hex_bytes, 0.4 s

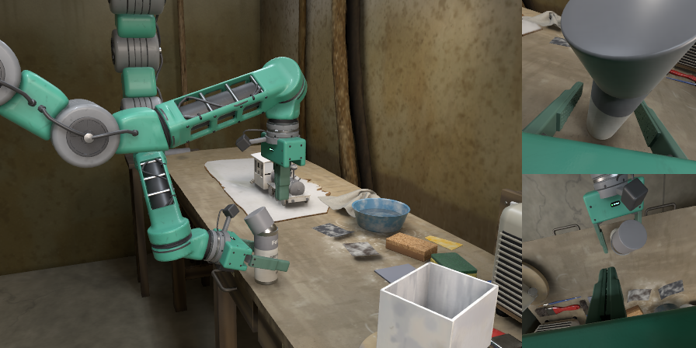R 42 311 928, 0 100 0, -41 0 91, 0. L 28 451 963, 86 34 38, 40 0 -91, 85. Base. Camera 502, 0 26 97, 100 0 0

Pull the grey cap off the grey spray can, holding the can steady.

8728E77D19666B76F19D88008008008008008002ED800800800
